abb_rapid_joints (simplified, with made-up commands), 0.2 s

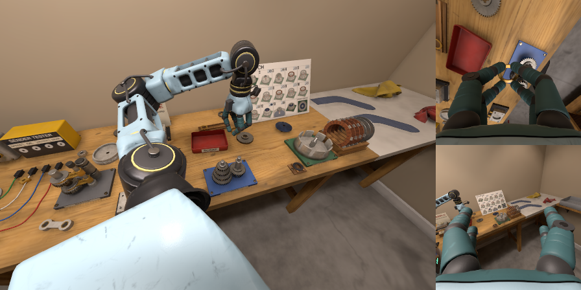R joints 17 58 58 119 -59 86 -92, 335 -338 1349, 67 74 -7, 73 -68 -9, 112, tips 19 -66 131, 19 66 131, -19 66 131, -19 -66 131. L joints 76 91 -56 122 -79 107 -50, 354 381 1067, 1 1 -100, 13 -99 -1, 6, tips 19 11 131, 19 -12 131, -19 -12 131, -19 12 131. Torso joints 693. Base. Head 59 46. Camera 93 69 1395, 36 60 -72, 86 -51 0
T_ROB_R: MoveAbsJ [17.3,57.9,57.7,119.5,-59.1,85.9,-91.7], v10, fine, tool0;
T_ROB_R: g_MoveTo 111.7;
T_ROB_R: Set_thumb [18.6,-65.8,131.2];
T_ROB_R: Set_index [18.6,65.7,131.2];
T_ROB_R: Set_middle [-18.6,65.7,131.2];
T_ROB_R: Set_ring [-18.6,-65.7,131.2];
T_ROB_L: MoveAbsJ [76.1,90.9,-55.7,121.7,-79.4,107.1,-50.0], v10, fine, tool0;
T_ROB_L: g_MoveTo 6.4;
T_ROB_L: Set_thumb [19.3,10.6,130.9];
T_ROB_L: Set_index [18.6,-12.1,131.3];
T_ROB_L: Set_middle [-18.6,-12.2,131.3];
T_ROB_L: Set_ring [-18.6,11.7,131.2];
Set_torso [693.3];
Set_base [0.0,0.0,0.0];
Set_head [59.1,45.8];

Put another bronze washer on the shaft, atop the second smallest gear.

T_ROB_L: MoveAbsJ [75.3,89.9,-55.5,129.8,-76.7,104.9,-52.1], v200, fine, tool0;
T_ROB_L: g_MoveTo 0.0;
T_ROB_L: Set_thumb [18.1,2.2,127.2];
T_ROB_L: Set_index [18.6,2.3,124.9];
T_ROB_L: Set_middle [-18.6,1.3,125.2];
T_ROB_L: Set_ring [-18.6,-1.9,125.0];
Set_base [0.1,-0.1,0.0];
